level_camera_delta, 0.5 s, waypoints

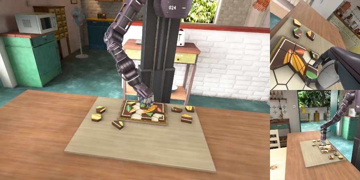R 64 428 643, 0 100 1, 88 0 -48, 18, tips 12 18 104, 13 60 105, 6 38 52, -9 37 47, -18 35 43. Base. Camera 497, 2 48 88, 100 -4 0

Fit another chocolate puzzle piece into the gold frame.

R547504465499609501485t501511498i501488498m500500500r500499501l500500501 B500500500
